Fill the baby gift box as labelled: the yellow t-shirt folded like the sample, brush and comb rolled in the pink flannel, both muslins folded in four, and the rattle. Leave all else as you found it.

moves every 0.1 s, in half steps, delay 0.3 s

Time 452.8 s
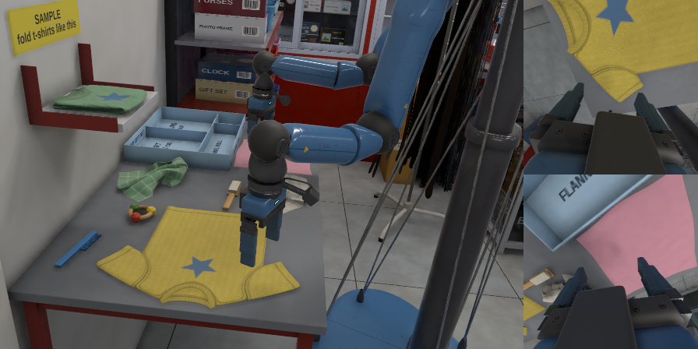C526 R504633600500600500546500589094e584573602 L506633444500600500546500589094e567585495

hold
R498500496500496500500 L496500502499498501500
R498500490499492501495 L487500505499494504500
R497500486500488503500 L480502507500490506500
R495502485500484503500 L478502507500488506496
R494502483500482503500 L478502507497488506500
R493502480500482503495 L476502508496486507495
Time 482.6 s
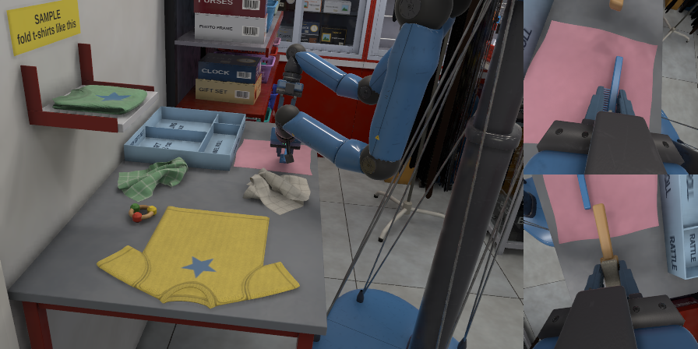C526 R526636663488595470401491510031e595596633 L526650610505576565600500492026e578609514

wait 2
L500500500
L500502500
hold
L500500500500500500510
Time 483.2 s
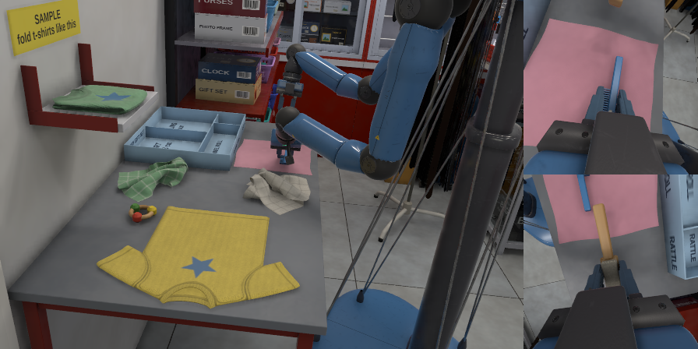C526 R526636663488595470401491510031e595596633 L526651610505576565600500492026e578609514

hold
L500498500500500500514
hold
hold
hold
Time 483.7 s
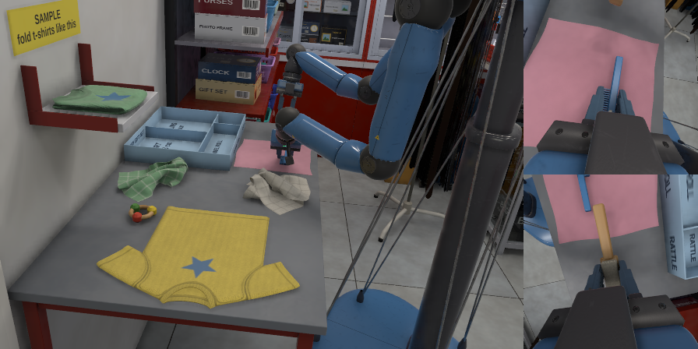C526 R526636663488595470401491510031e595596633 L526651611505576565600500492029e578609514

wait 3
L500494497
L500484494
L501474493
L501468490
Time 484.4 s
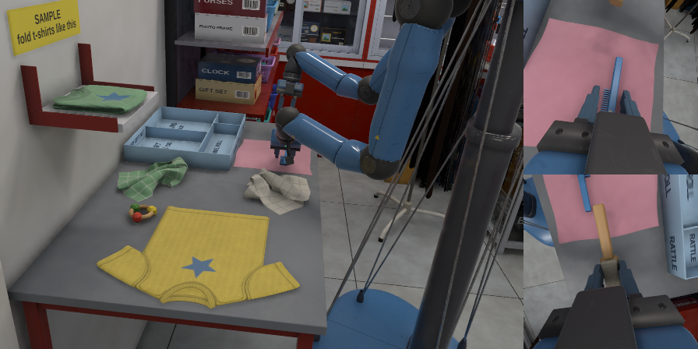C526 R526636663488595470401491510031e595596633 L526651610505576565600500492040e578609514

L499464489
L499464486
L498470485
L499476483
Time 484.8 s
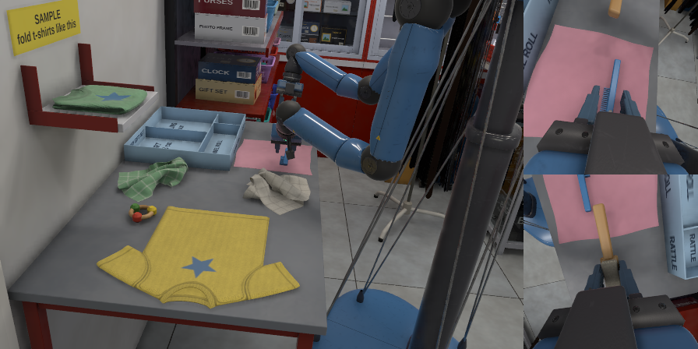C526 R526636663488595470401491510031e595596633 L526645609505576565600500492040e578609513

R501500496 L496484478499500501500
R501502490501500499500 L492490471
R501504482 L484492461496502502500
R502504474501500499500 L479494451492502503500
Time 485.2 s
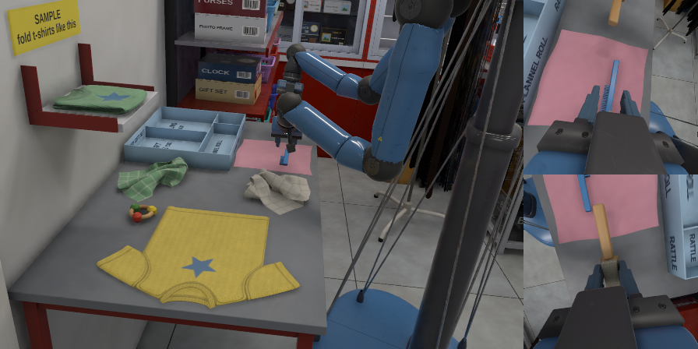C526 R526636663488595470401491510031e595596633 L526639605505576565600500493040e579609512

R501506469503500497500 L472494442490502505500
R503508464 L469496434489502506500
R504510457503498497500 L464496427488502508500
R502510453 L458496421486502506500
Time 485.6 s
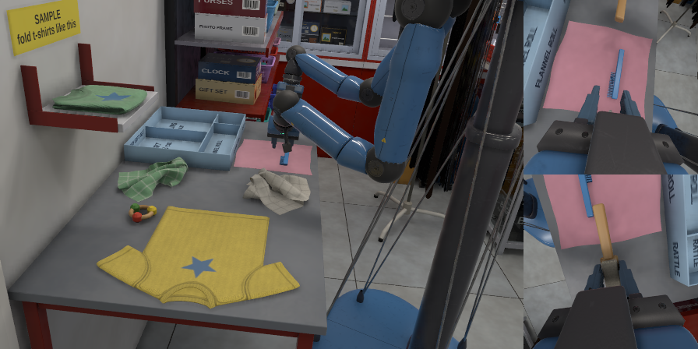C526 R526637657490595471401493510031e596598629 L521637593503579561600503491040e580610510

R505512450503500497500 L456496417485504508500
R503512449503500497500 L455498416485504508500
R503514446503500497500 L453498414483502509500
R503514446504500496500 L452498413483502509500
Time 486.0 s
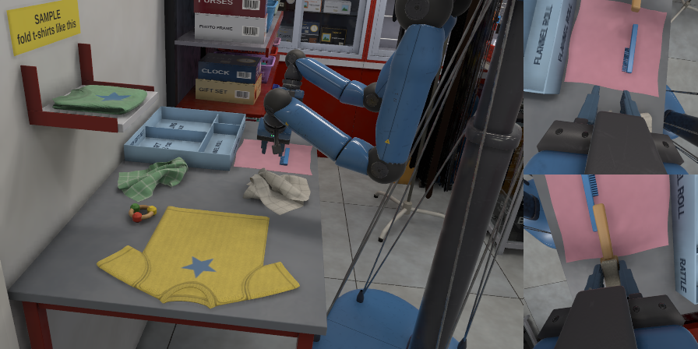C526 R527640649492596473401494509031e598600625 L513636579501584554599506489040e580610510

R503512449 L452498416482504508500
R503510452503498497500 L455498419483504506500
R503512452503498497500 L457498423485502508500
R503510455503500497500 L458498430485502508500
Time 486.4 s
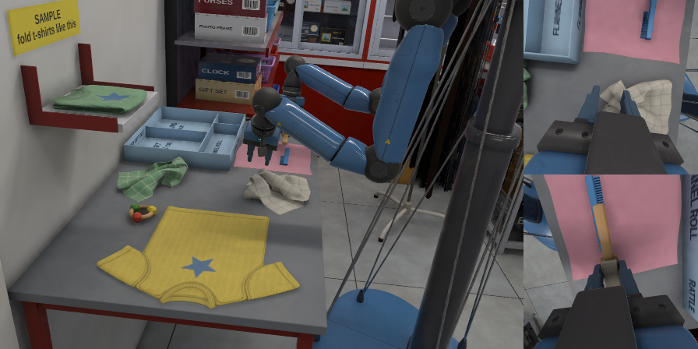C526 R528643637495597476400497509031e601603619 L503636559496590544598511486040e578609510

R504510460503500497500 L463500437486502506500
R501508466 L469498445489502506500
R501506472501500499500 L475498456492502506500
R502504480 L483498465493502505500
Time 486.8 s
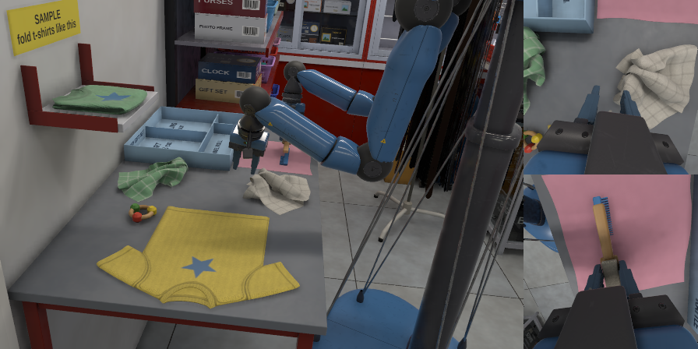C526 R528645626497598478400499509031e604604614 L493636543492594534597515482040e572609510

R501502490 L491498481496500502500
hold
hold
hold
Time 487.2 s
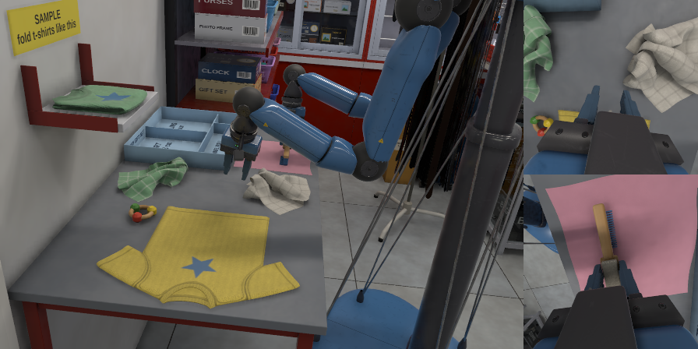C526 R528647621498598479400500508031e605605612 L489635534489595530596517480040e569609509

R501502499
R501506499 L500500500
R500508500
R500508500
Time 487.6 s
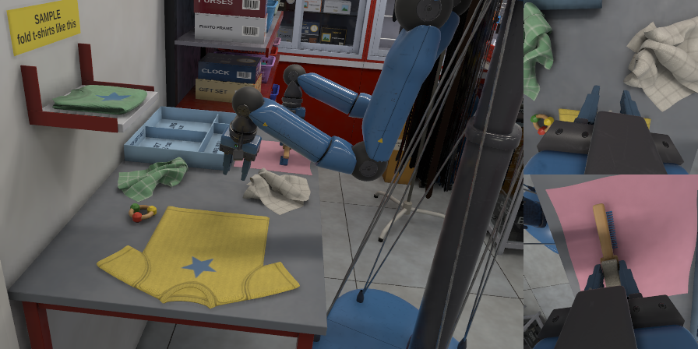C526 R528647621498598479400500508031e605605612 L488635534489595529596517480040e569608509

R500508500
R500508500
R500506500
R503506500
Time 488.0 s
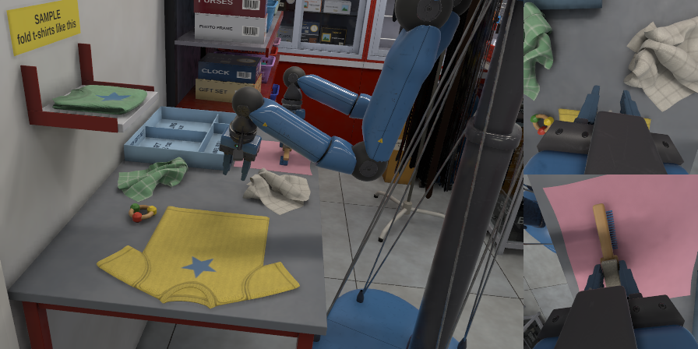C526 R529649621498598479400500508031e605605611 L488635534489595529596517480040e569608509

hold
R500500500
hold
hold
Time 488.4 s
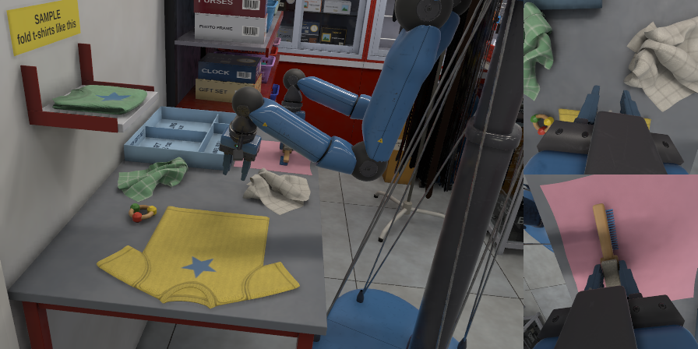C526 R529650621498598479400500508031e606605611 L488635534489595529596517480040e569608509

L499500507499502501500
R500498500501500501508 L498500517
L495500523497502500500
R500500500500500500513 L496498526496504502500
L496498526
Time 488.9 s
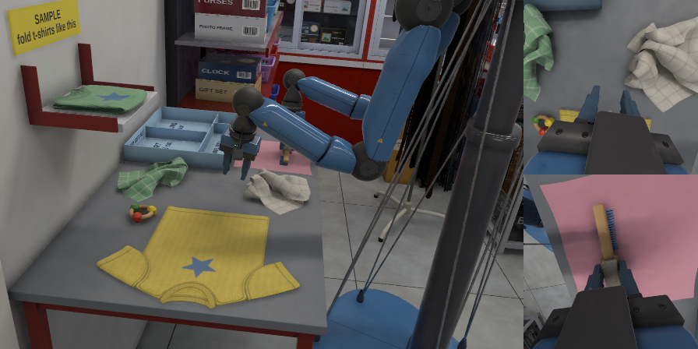C526 R529650621498598479400500508031e606605611 L488635535489595529596517479040e569608509

L496500529497504503500
L494500533496504502500
R501498501 L493500534496504502500
R501490501 L493500534494504503500
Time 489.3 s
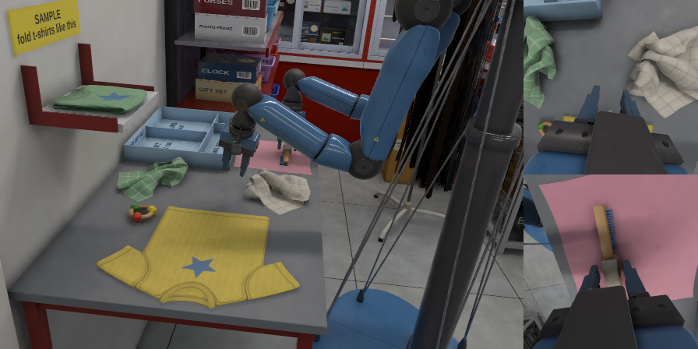C526 R529650621498598479400499508044e606605611 L487635542489596526595518476040e567608511

R500482503 L493500537494504503500
R499472504 L493498537497504503500
R499466507 L495498538497506503500
R499466510 L493500540494506503500
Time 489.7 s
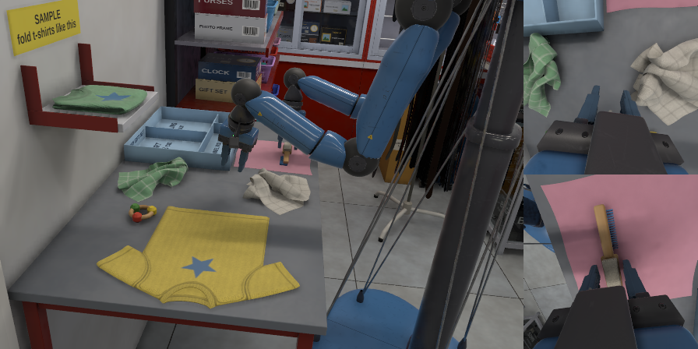C526 R529648621497598479400499508044e606605611 L485636550488597522594518472040e564607514

R499472510 L492500541494504503500
R498480514501500499500 L493498540494504503500
R495488520503504500500 L493500540494506503500
R490490526503508503500 L492500539494504503500
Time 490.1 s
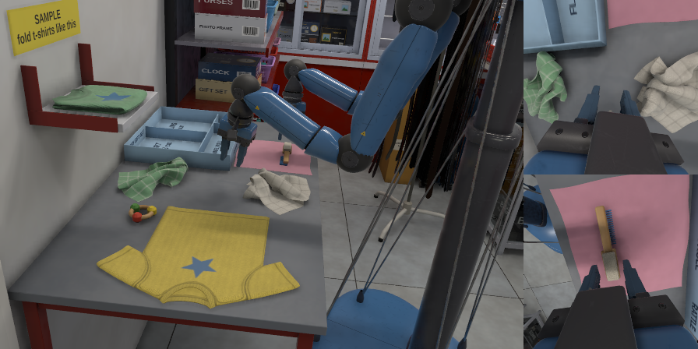C526 R528642623497598480400499509044e604605612 L484636557487597520593519468040e562607516

R486492530507510504500 L493500540496504502500
R483492536509512505500 L493498540497506503500
R482492540509514505497 L493498537497506503500
R481492545510518507500 L493500534494504503500
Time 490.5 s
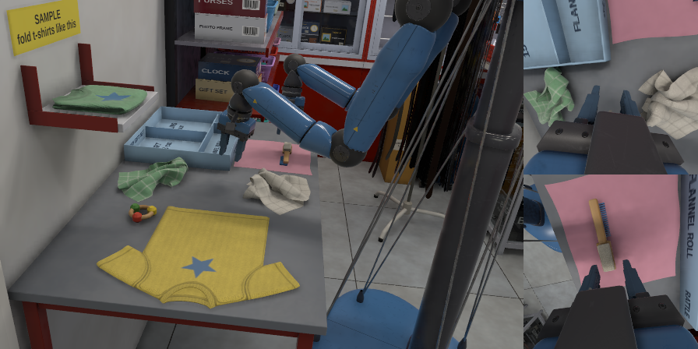C526 R527639628496598482401498513044e602604614 L483636566485598516591520464040e558605521

R480494546513518506500 L493500534494504503500
R480494546513518506500 L494498533497504503500
R477494546512520508500 L496498531497504503500
R478494545512518508500 L496500529496502502500
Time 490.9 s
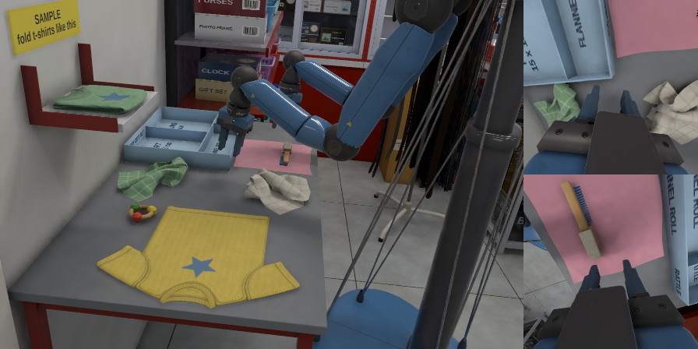C526 R523638637490599490403492524044e600603616 L481636575484598513589520460040e555603525

R481494542512516505500 L496500526496502502500
R482496538510516504500 L495500523
R483496533509514505500 L497498521499504501500
R489496527506512505500 L497498516
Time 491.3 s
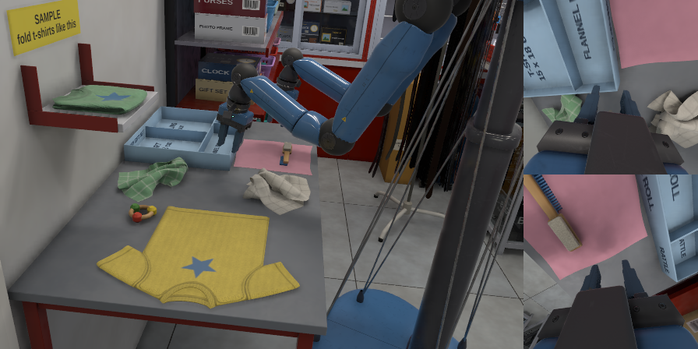C526 R517636648484599502409484537041e597601618 L480636582482598510588521457040e552601531

R492496520506508503500 L498498511499502501500
R496498510504504501500 L499498507
L500500503
hold
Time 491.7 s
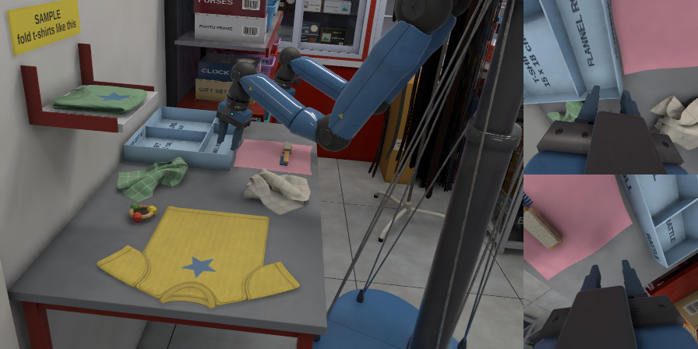C526 R514636655482598509413480545041e596600619 L479636586482598510587521455040e551600533

hold
B500500501
B500504509
B500511523
B499518538
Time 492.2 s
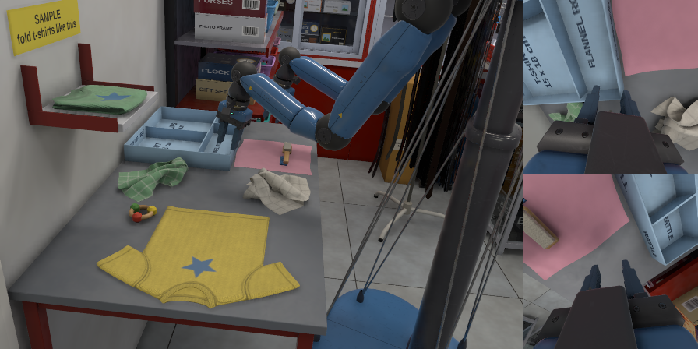C526 R514636655481598510413479545041e596601619 L479636586481598510587521455040e551600533

B499523552
B499527561
B498529565
B498529566
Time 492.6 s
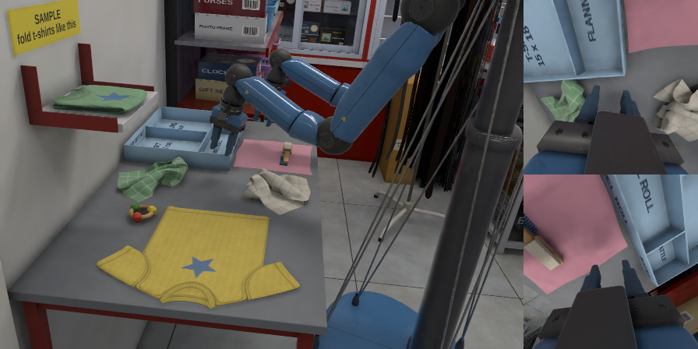C526 R503636641480598507410479537041e589601613 L474636569480598507590521463040e550600524

B498527562
B499523553
B499517540
B500511526
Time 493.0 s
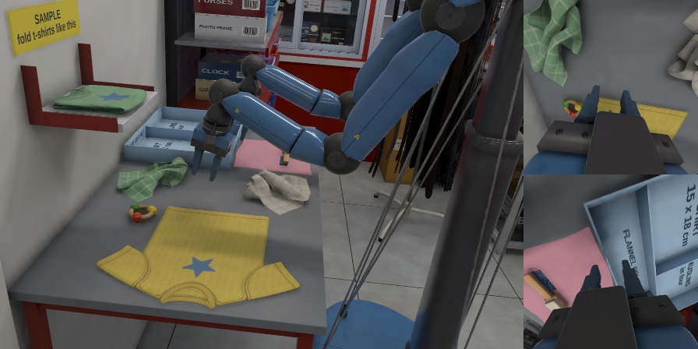C526 R480636597479598504404479516041e569601588 L467636520479598504596521484040e552600492

B500505510
B500507501
B501516499
B502528499
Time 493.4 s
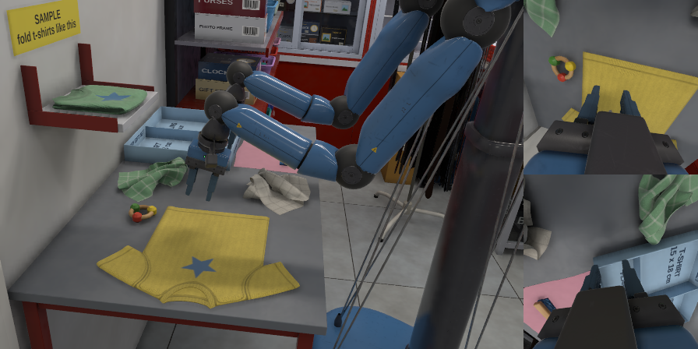C526 R474635579479598502403479508041e563601578 L468636502479598502597521492040e555600482

B502538499
B503547500
B503553500
B503557499
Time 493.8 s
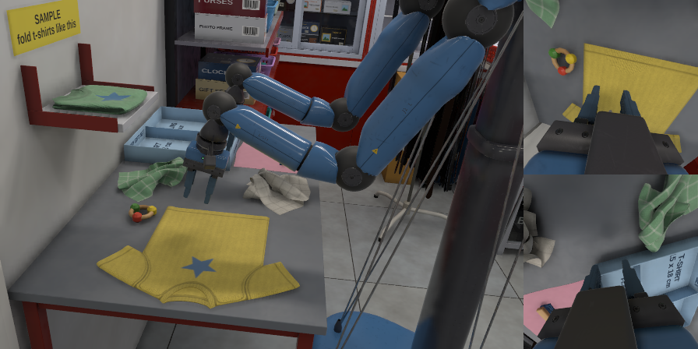C526 R473636570479598501403479508041e562601567 L467636493479598501597521492040e553600470

B503558498
B504558498
B503556499
B503551500
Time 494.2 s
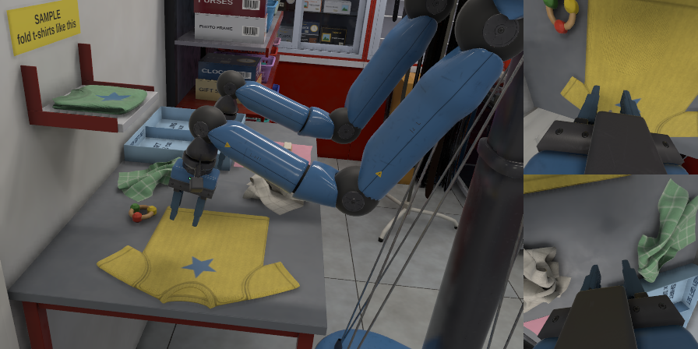C526 R470636547479598502403479508041e559601549 L463636470479598502597521492040e551600452

B503544500
B502535499
B501525499
B501514500
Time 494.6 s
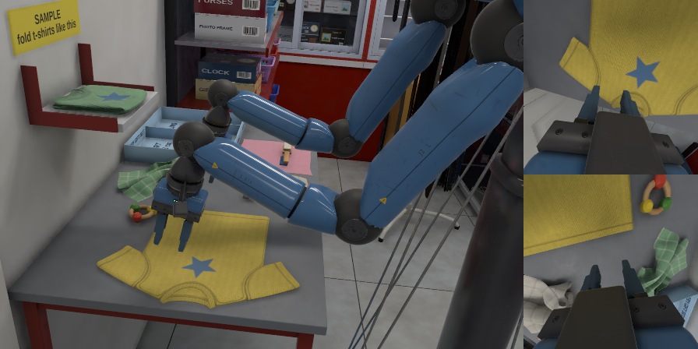C526 R466635523479598502403479508041e556601524 L460636446479598502597521492040e547600428

hold
hold
hold
hold
